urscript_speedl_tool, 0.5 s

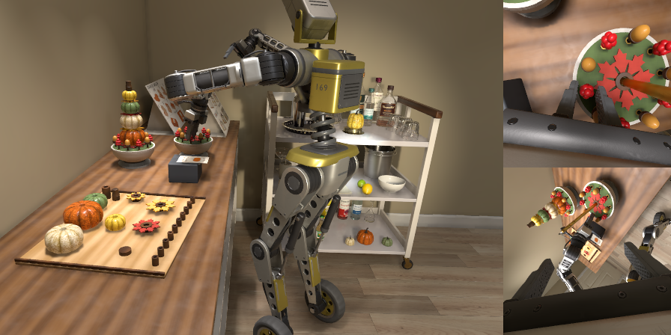R -76 126 1757, -45 65 -62, 65 71 28, 110. L -249 407 1507, -28 95 13, 41 0 91, 29. Base. Camera 520, 1 34 94, 100 -4 0

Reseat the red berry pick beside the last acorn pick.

speedl(in_tool([0.000, 0.000, 0.000, 0.00, 0.00, 0.00]), a=5) # right
rq_move(0) # right
speedl(in_tool([-0.005, 0.000, 0.015, -0.01, 0.00, 0.02]), a=5) # left
rq_move(189) # left
set_base([0.000, 0.000, 0.000])
